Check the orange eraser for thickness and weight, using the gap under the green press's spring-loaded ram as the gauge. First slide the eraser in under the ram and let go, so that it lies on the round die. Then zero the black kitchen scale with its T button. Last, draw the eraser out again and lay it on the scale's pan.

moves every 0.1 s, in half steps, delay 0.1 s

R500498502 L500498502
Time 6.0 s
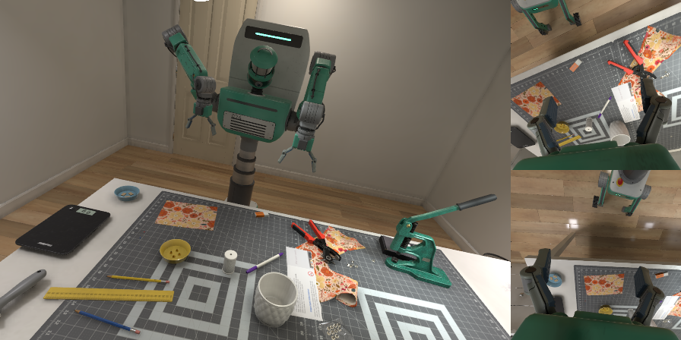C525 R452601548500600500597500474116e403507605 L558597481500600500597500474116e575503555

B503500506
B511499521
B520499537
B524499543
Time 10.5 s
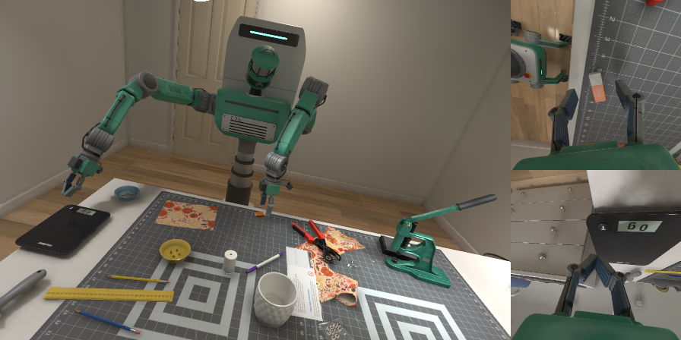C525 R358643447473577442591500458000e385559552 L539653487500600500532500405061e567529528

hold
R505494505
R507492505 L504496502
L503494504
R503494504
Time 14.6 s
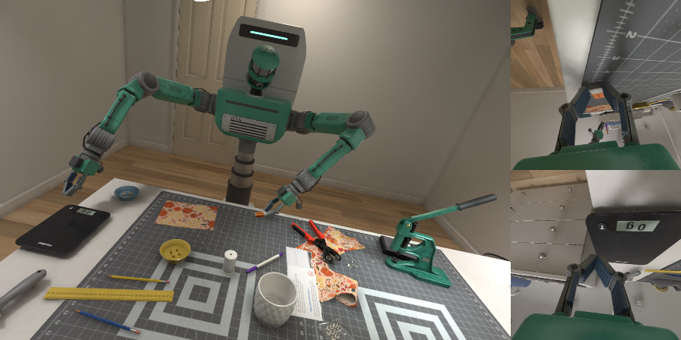C525 R359642447473577442591500458000e385558552 L543659488439576480531500405022e627554526

L512444500
L520422499500498500500
L537410495500494500500
L554412489500488500500
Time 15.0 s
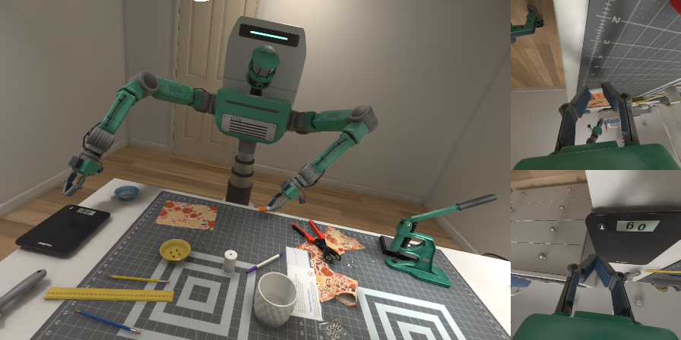C525 R359642447473577442591500458000e385558552 L546649487439576480531500405022e630547531

L577432483502480500500
L593454479502474500500
L604476477500470500500
L608492477500466498500
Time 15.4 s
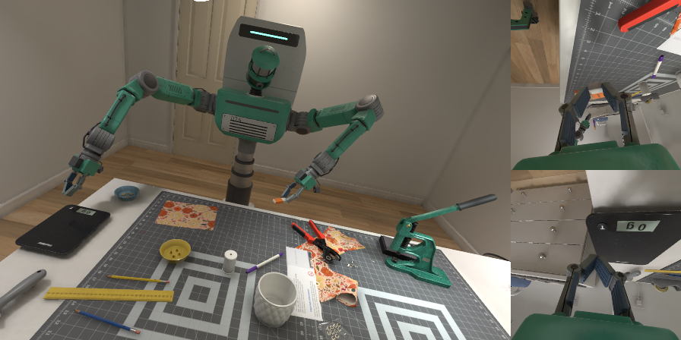C525 R358642447473577442591500458000e385558552 L561634484442576472544500410022e639538544

L610498476500464498500
L608498475500464500500
L608498475498466500500
L610500476498466498500
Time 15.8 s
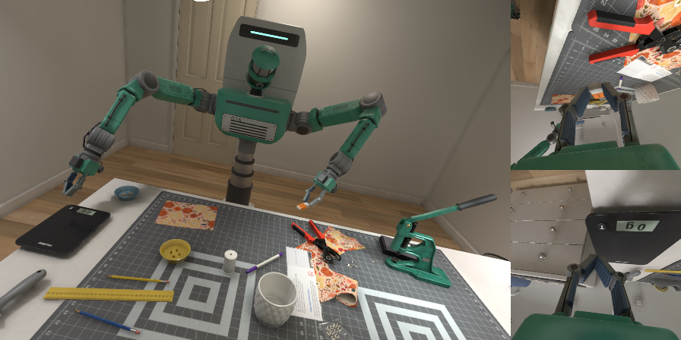C525 R359642447473577442591500458000e385558552 L584633479450576459565501424022e647536554

L610498476500464498500
L610498476500464498500
L610498476500464498500
L610498476500464498500
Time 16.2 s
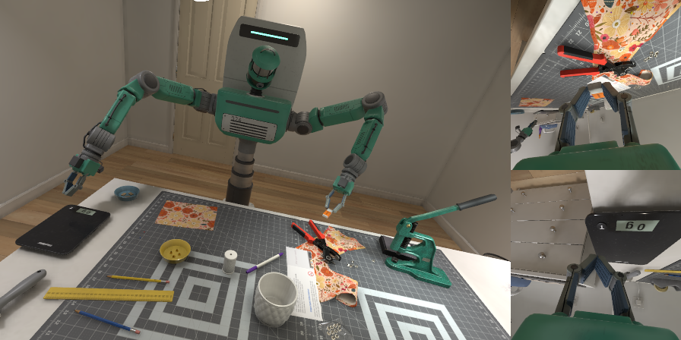C525 R359642447473577442591500458000e385558552 L607634474462576448582501442022e651535561

L608496477500464500500
L610496478500466500500
L610496478500466498500
L607498479500468498500
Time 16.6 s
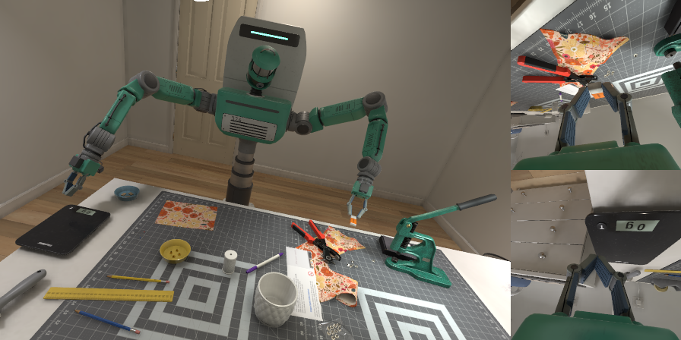C525 R359642447473577442591500458000e385558552 L630634469477577440594501465022e653535564

L605496479498476498500
L605498483498482498500
L601496484
L586496489500496500500
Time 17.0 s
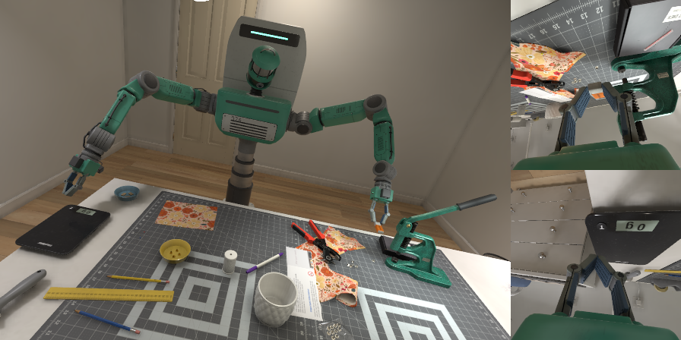C525 R359642447473577442591501458000e385558552 L656634464489577437599500484022e657541566

L563496494500498500500
L539494497
L516494500
hold
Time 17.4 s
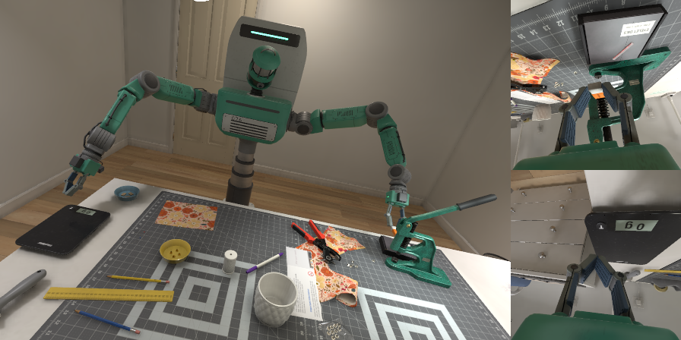C525 R359642447473577442591501458000e385558552 L668634462490577437599501485022e661547567

hold
hold
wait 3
L496492503
L494492503
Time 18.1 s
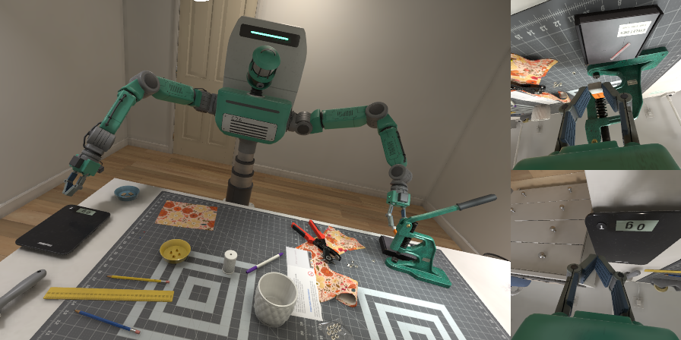C525 R359642447473577442591501458000e385558552 L668634462490577437599500485022e660547567

hold
hold
hold
L498506500
L497518496
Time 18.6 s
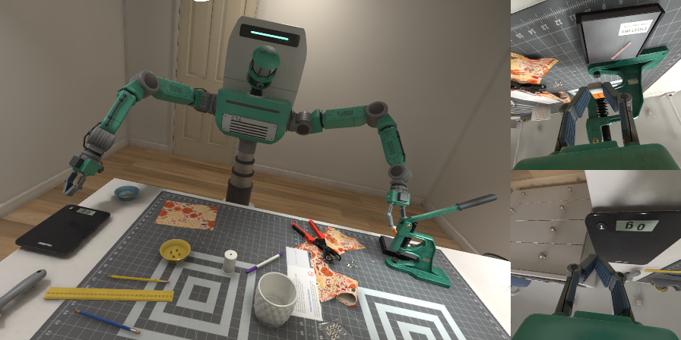C525 R359642447473577442591501458000e385558552 L668634462490577437599500485022e660546567

L493536489
L490550483
L489550474
L490538468
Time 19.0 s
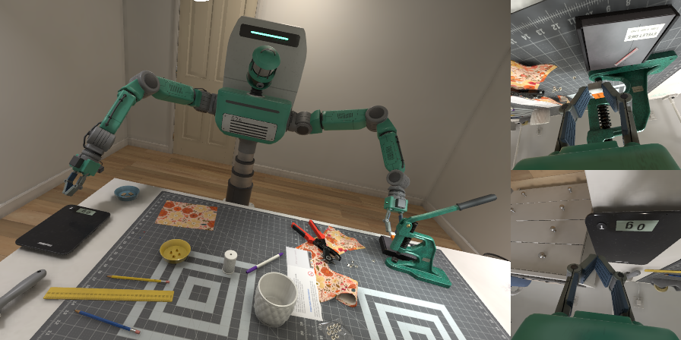C525 R359642447473577442591501458000e385558552 L666643458490577437599500485022e660554561

L490520467
L490504465
L490494465
L490494468
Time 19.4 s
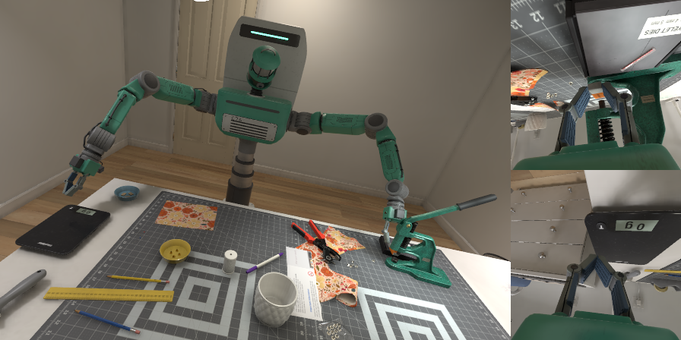C525 R359642447473577442591501458000e385558552 L665648451490577437599500485022e658558555

L493494477
L496494485
L497494492
hold
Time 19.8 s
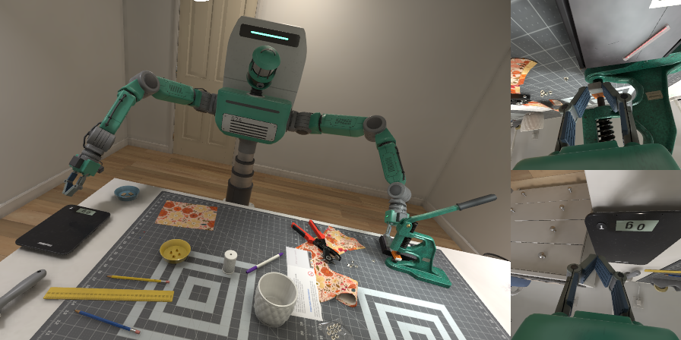C525 R359642447473577442591501458000e385558552 L664648445490577437599500485022e656560550

hold
hold
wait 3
L500494498
L501496494
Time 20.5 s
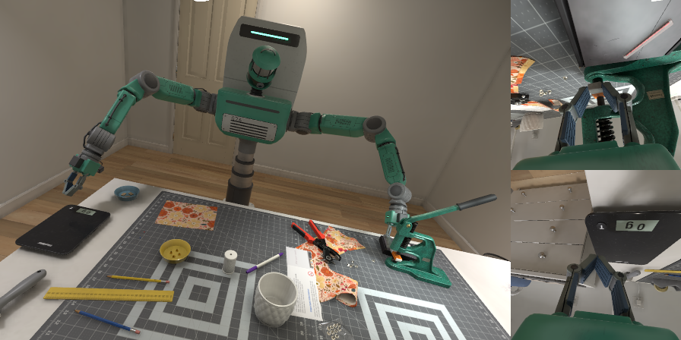C525 R359642447473577442591501458000e385558552 L664648444490577437599500485022e656560550

L499498494
L499500496
L498500500
L498498502
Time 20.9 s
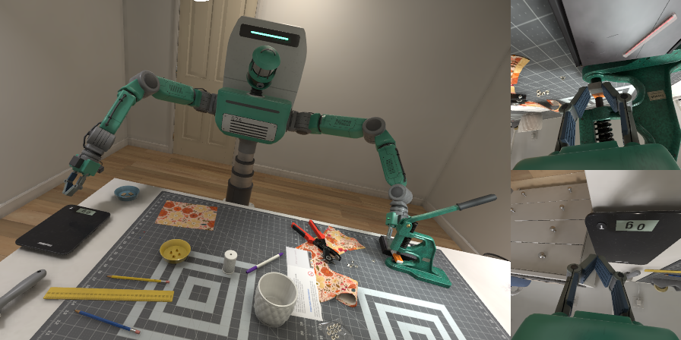C525 R359642447473577442591501458000e385558552 L664649443490577437599500485022e655562549

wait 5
L500496504500500500518
hold
hold
hold
L498494502
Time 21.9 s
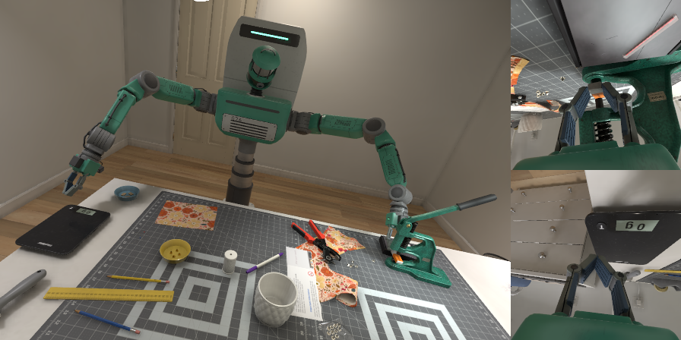C525 R359642447473577442591501458000e385558552 L664649443490577437599500485025e655562549

L498494502
L499494508
L500492516
L502484529
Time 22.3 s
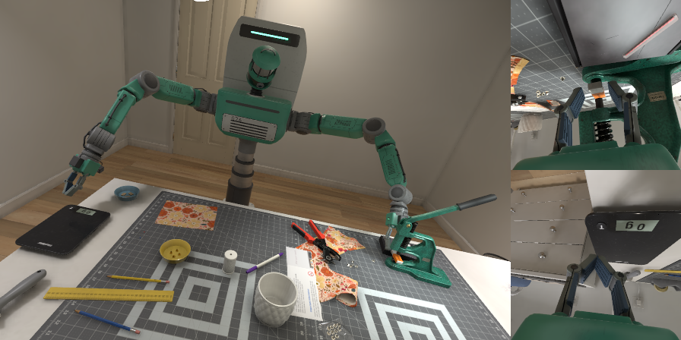C525 R359642447473577442591501458000e385558552 L664649443490577437599500485040e655562549

L503476541
L505474543
L504478535
L501486522
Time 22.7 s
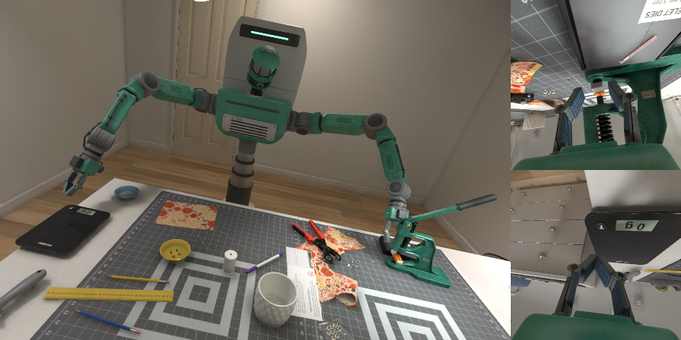C525 R359642447473577442591500458000e385558552 L665646450490577436599500485040e658557555

R500498502
hold
hold
hold
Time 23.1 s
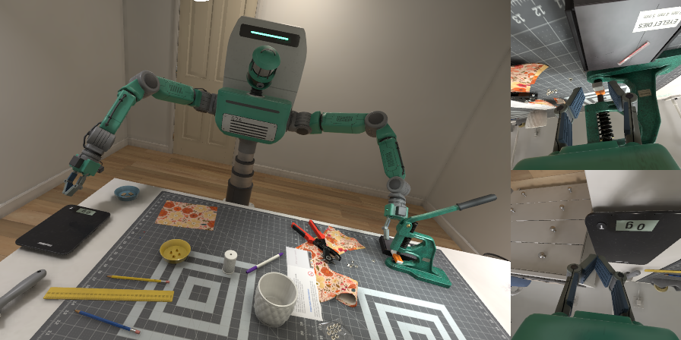C525 R359642447473577442591501458000e385558552 L666645453490577437599500485040e659556557

R500506504
R500518504
R500536502
R500546502
R500546502
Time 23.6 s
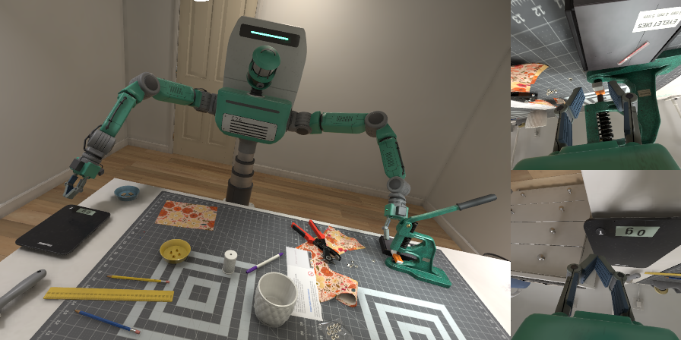C525 R359646447473577442591501458000e386561551 L666645453490577437599500485040e659556557

R500536502
R500524504e501528494
R500516504
R500510504 L498494504
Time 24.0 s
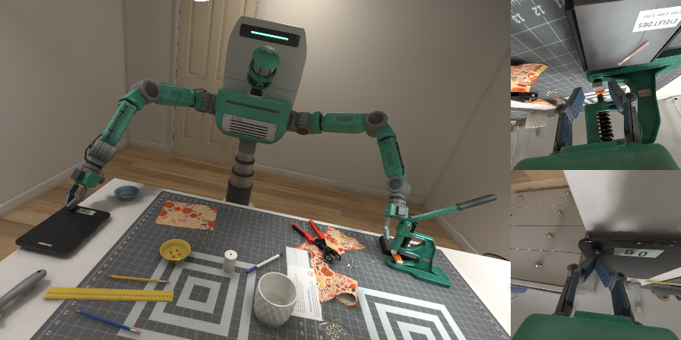C525 R359655447473577442591501458000e387566549 L666645453490577437599500485040e659556557

R500508504
R500508504
hold
hold
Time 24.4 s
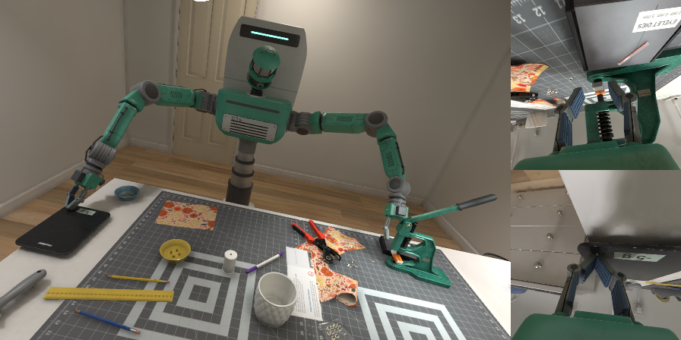C525 R359656447473576441591501458000e387568548 L666645453490577437599500485040e659556557

R500498504
R500486504
R501464508 L497498496
R504442513 L495502489
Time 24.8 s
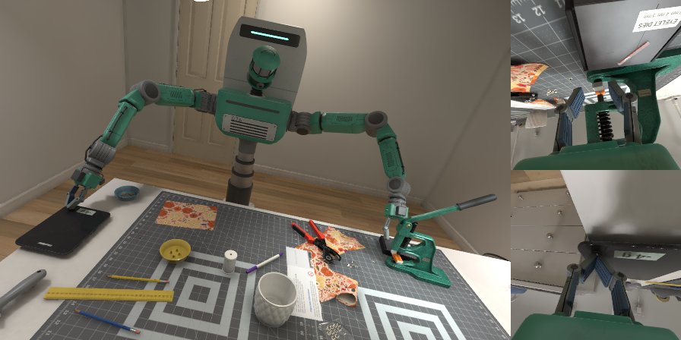C525 R359655447473577442591501458000e387565549 L666645452490577437599500485040e659556557

R514430530 L495510479
R522432547e500418528 L494514471
R526442554 L496510469
R522458553 L495504475
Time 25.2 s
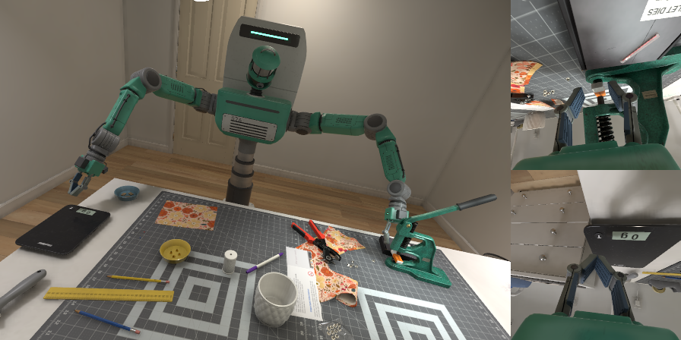C525 R361643452473576441591501458000e387552553 L665647448490577437599500484040e657559553

R517474540 L494502483
R511484526 L495500489
R504494515 L497496496
hold
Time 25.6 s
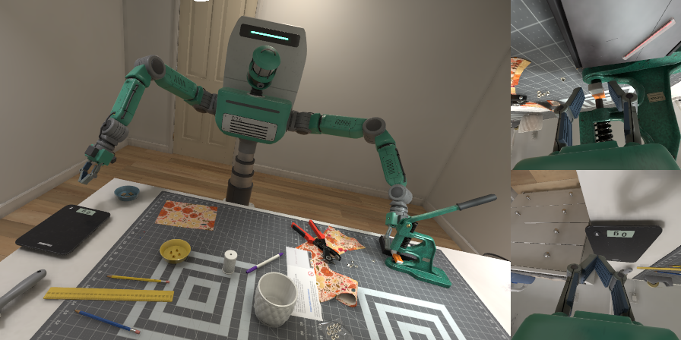C525 R365636460473576442591501458000e389540557 L664649443490577437599500485040e655562548

R500498504
L498496504498500500476
hold
hold
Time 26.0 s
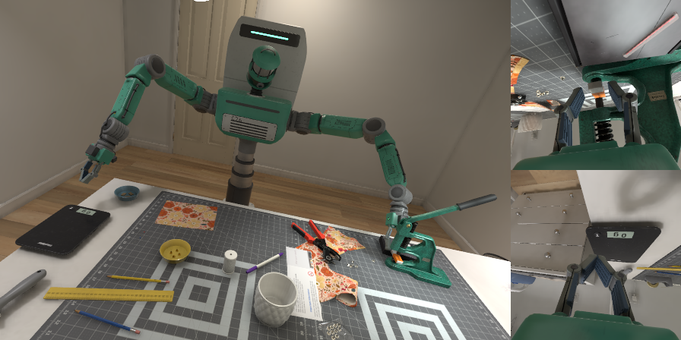C525 R365636461473577442591501458000e389540558 L664649443490576436599500484040e655562549

hold
hold
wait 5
R496500503
hold
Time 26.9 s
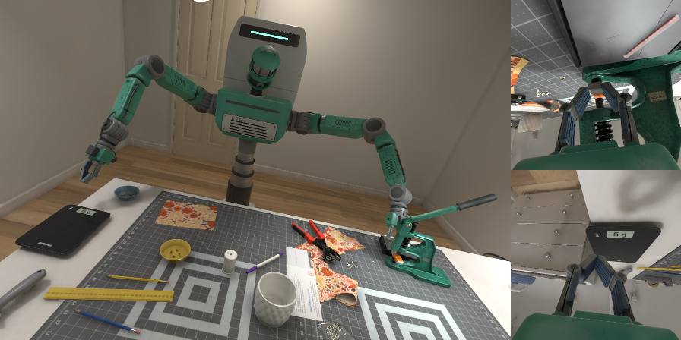C525 R365636461473577442591501458000e389540557 L664649443490576436599500485022e655562549

hold
R500498502
hold
R500498504
R504496513500500498500 L499492506
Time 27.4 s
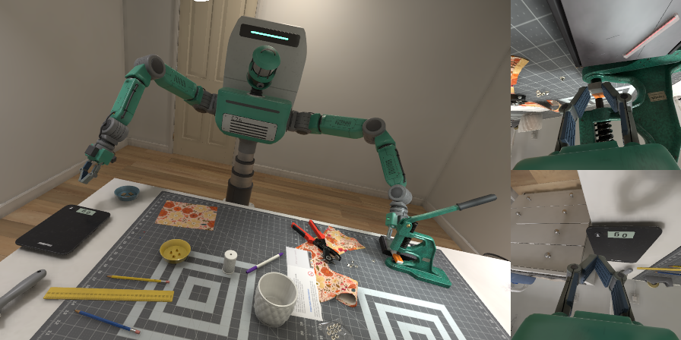C525 R365636460473577442591501458000e389540557 L664649443490576436599500484022e655562549

R513492524502498498500 L500488512
R527482544506498497500 L502488529
R540476566509496495500e496458536 L504490547
R550470583511496495500e494450548 L507486557
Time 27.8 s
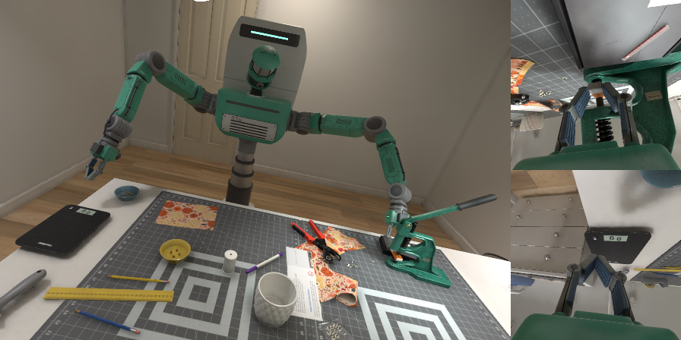C525 R369634466475579444591500459000e389536560 L665648446490576436599500485022e656561551

R555468592513496494500 L506480561
R559466592515494494500 L497458556
R559468594517494494500 L482440548
R559468594515494494500e495460560 L453432534
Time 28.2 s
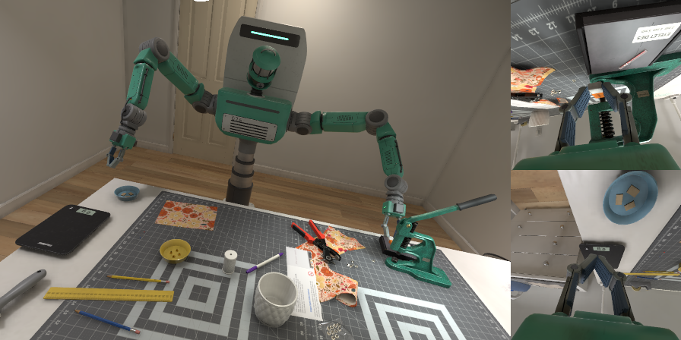C525 R382626487480585451593500463000e389521575 L664641459490576436599500485022e660550564

R557468594515494494500e490466563 L425442523502498498500
R557468592517494494500e492468564 L404452506502494498500
R557470592517496494500e496472562 L398460491502488500500
R556470588515496494500 L400466475500484500500
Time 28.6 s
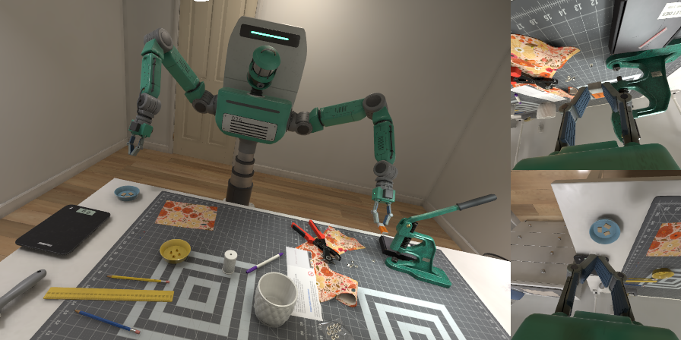C525 R393620504485590459594501467000e388515586 L649632461492577436599500488022e652536562

R550472581513494494500 L404470466500480500500
R537478561511496495500 L406472462500478500500
R523486539508498497500 L406472460500476500500
R512492520 L412476461500478500500
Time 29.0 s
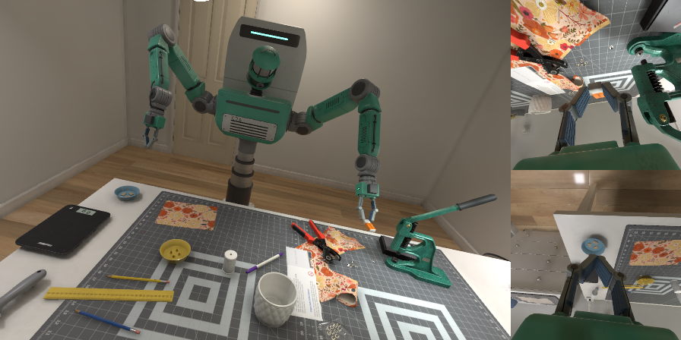C525 R402615519489593466595500469000e388510599 L629626454502577436600500504022e627522547

R503496508 L420478466500480500500
L440482476500484500500
L462486485498490500500
L483490494
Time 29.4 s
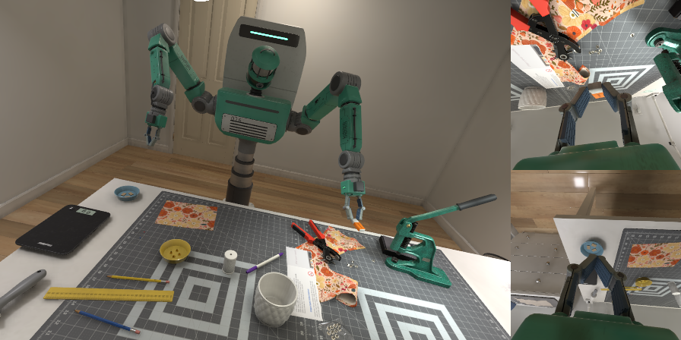C525 R403615521489594467595500469000e388509600 L614622447511577437599499517022e600518538

hold
hold
hold
hold
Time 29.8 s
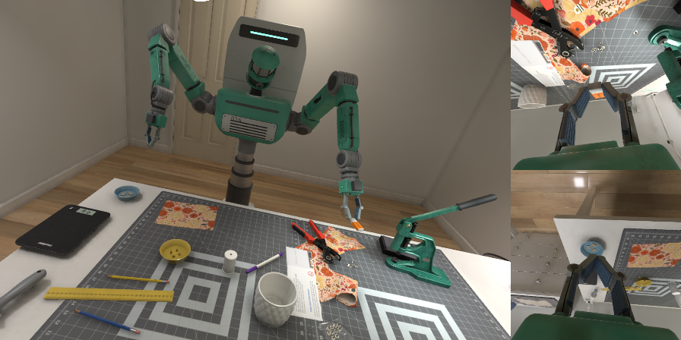C525 R403615521489594467595500469000e388509600 L613622446512576436598500518022e597518537

hold
hold
R502496500 L504498500
hold
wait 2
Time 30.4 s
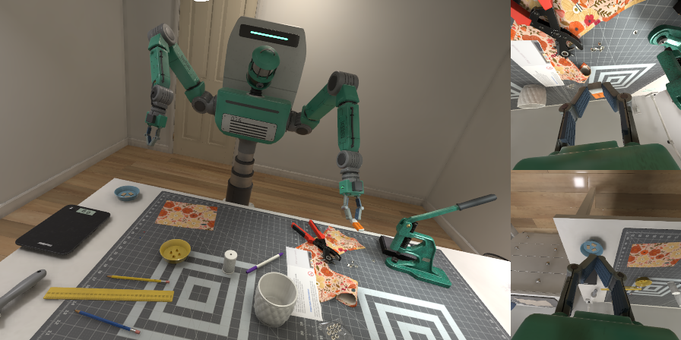C525 R403615520489594467595500469000e388509600 L613622446512576436598500518022e597518537

hold
B501499496
B504496488
B507493478
L496496501 B510490468
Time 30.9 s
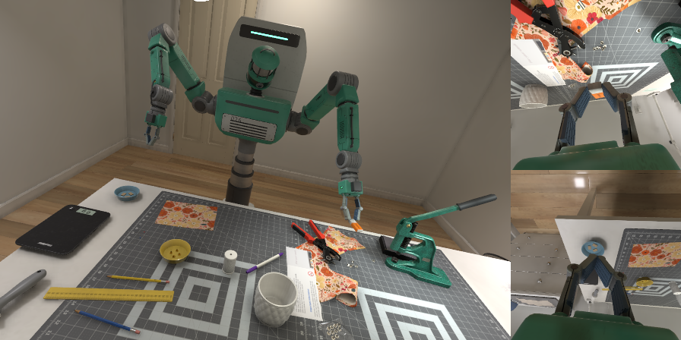C525 R402614522489594467595500468000e387509602 L611622444510576436599500516022e596518535

B512487458
B515484449
L496494503500498500500 B518482442
B520480435
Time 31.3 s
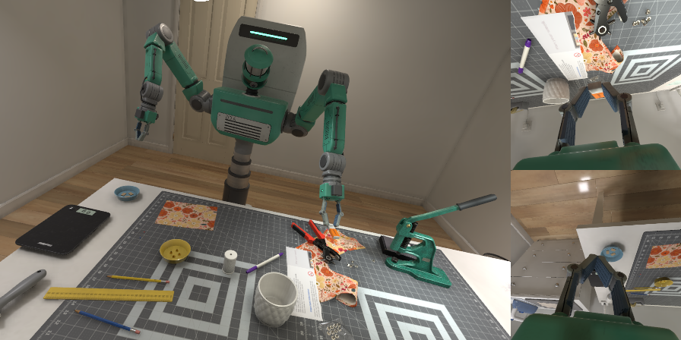C525 R385615531485594469590500457000e380509613 L583622429503576435600500504022e579518522

B521478429
B522477424
B522475421
B523474419
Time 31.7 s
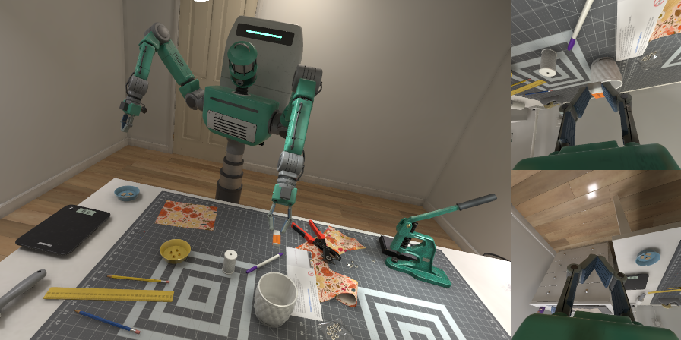C525 R359615552479594472579500439000e371509633 L532623411490577437599500484022e547518503

B524474418
B524475418
B523475420
B522476424
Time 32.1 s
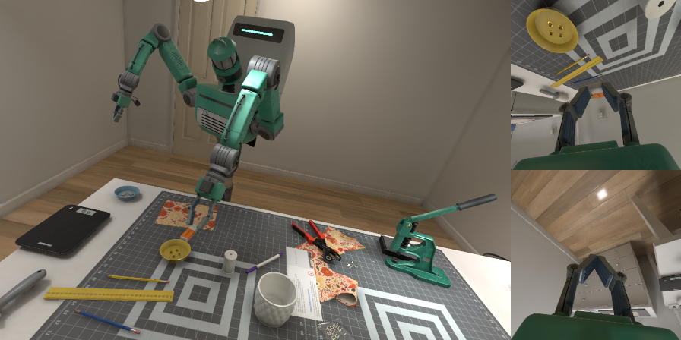C525 R333615587472594479560500420000e367509665 L461623405473577442591500458022e496518489

B521477428
B519480434
B517482441
B515484449
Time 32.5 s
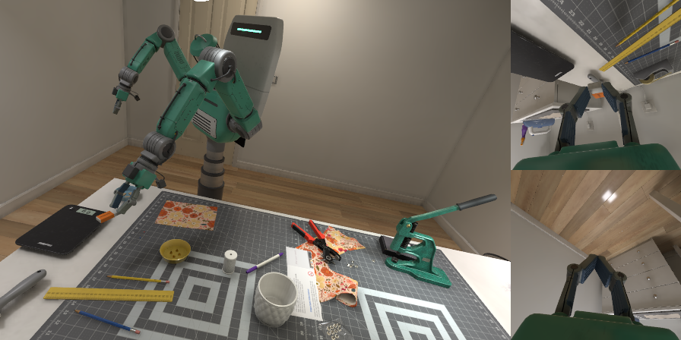C525 R321615615469594484544500410000e368509682 L414622412463577447582500442022e468518487

B512487457
B510490467
B507493477
B504496487
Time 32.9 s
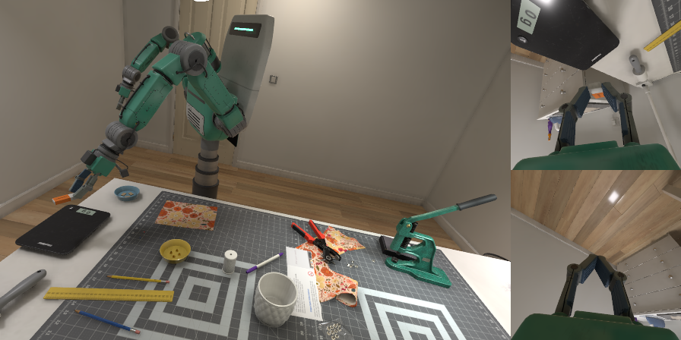C525 R316615637467594489531500405000e372509697 L379622424456576453573500432022e442518490

hold
hold
hold
hold
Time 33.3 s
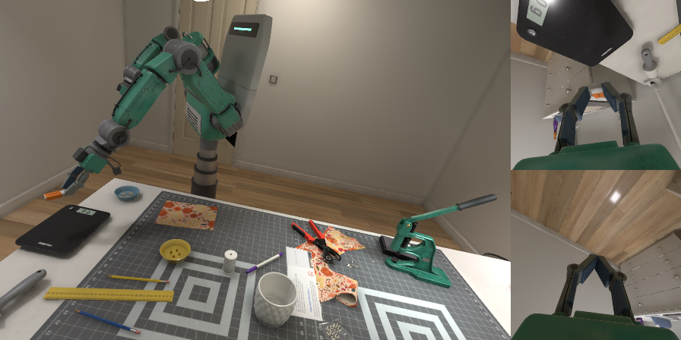C525 R316615639467594489530500405000e372509697 L376622425455576454572500430022e441518490

hold
hold
hold
hold
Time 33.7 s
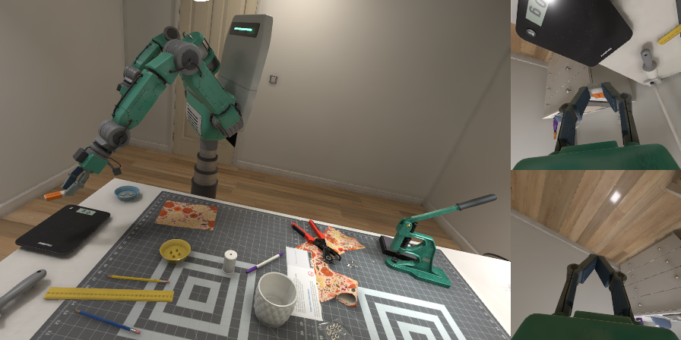C525 R316615639467594490530500405000e372509697 L376622424455576454572500430022e441518490

L502508500
L502520502
L500536502
L500546502
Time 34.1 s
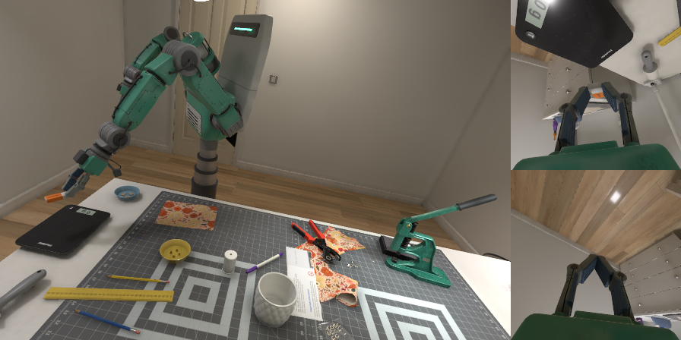C525 R316615639467594490530500405000e372509698 L376625425455576454572500430022e440519490

L500554502
L500554502
L500554502
L500552502
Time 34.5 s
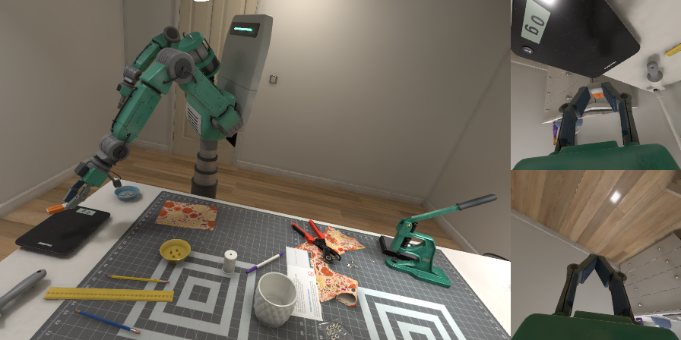C525 R316615639467594490530500405000e372509697 L375636425455577454572500430022e436526485

L500554502
L500552502
L500548502
L500540502
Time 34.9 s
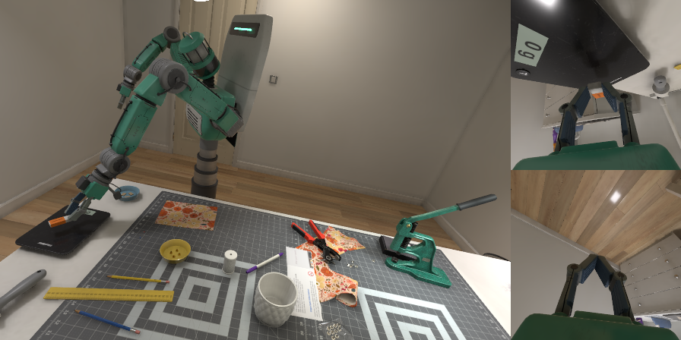C525 R316615639467594490530500405000e372509697 L375648425455576454572500430022e432535481

L502524502
L504512502
hold
hold
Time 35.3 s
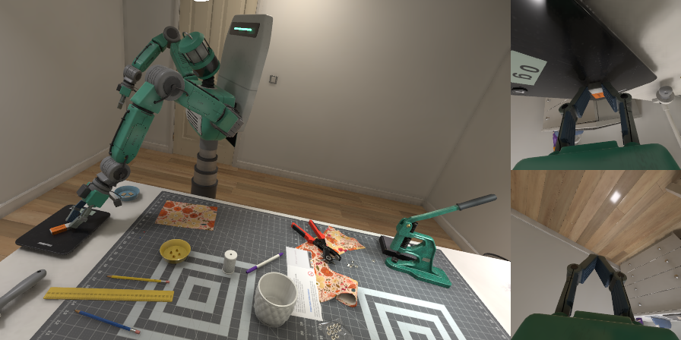C525 R316615639467594490530500405000e372509697 L375655425455576454572500430022e431540479

hold
L500496500500500500522
hold
hold
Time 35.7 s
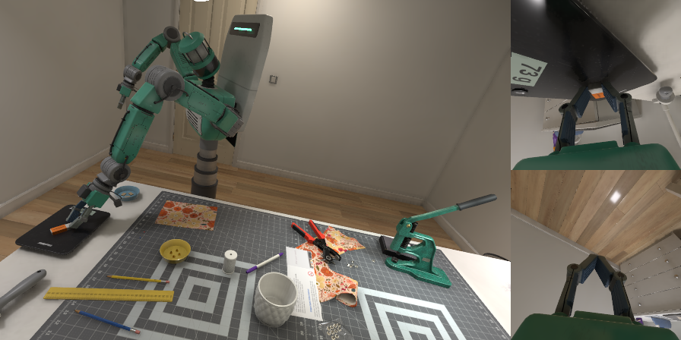C525 R316615639467594490530500405000e372509697 L375655425455576454572500430022e431540479

hold
hold
hold
hold
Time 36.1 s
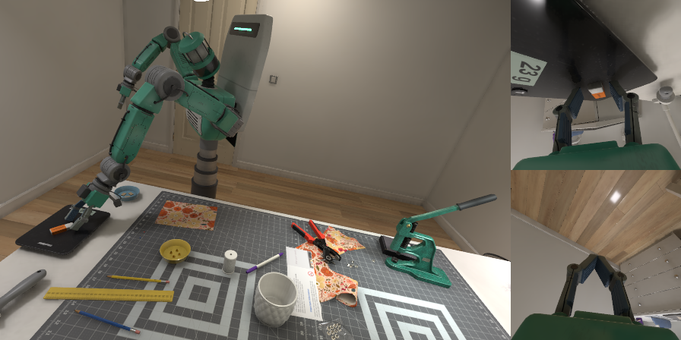C525 R316615639467594490530500405000e372509697 L375655425455576454572500430044e431540479

L506488503
L509478507500500500504
L514460514
L522446521500500500519
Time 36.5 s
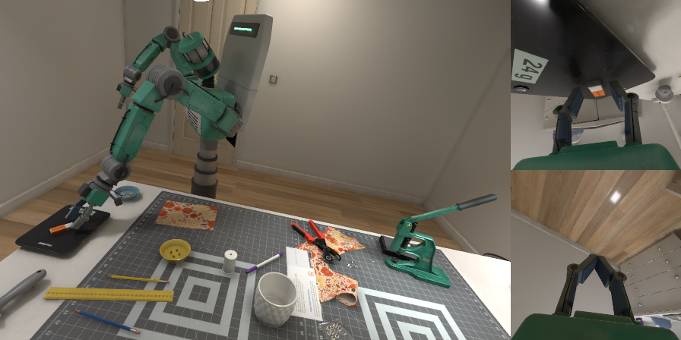C525 R316615639467594490530500405000e372509697 L375653426455576454572500430044e431538480

L530436532
L539434541500500500531
L541438539
L536446535500500500504
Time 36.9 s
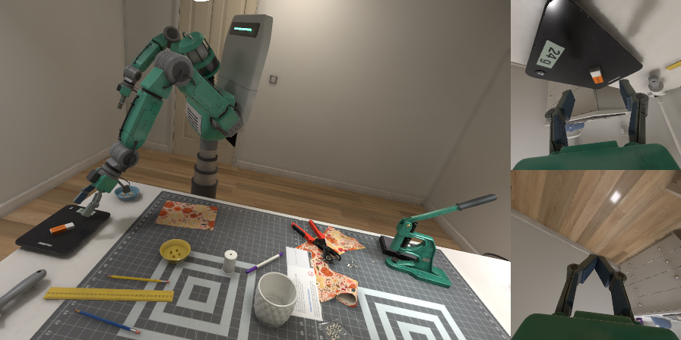C525 R316615639467594490530500405000e372509697 L381641432455576454572500430075e437525485

L525462525
L514476514
L507490505
hold
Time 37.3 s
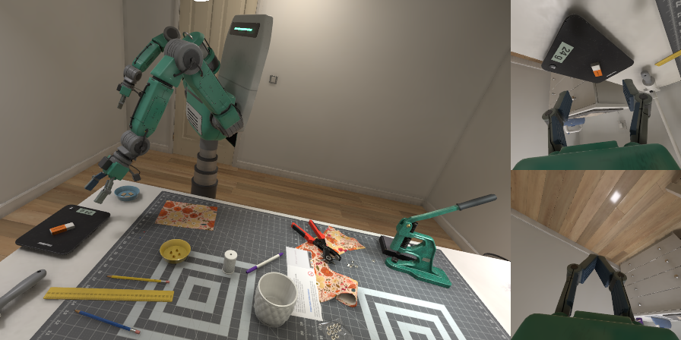C525 R316615639467594490530500405000e372509697 L387633438455576454572500430079e442517490

hold
hold
L502496500
hold
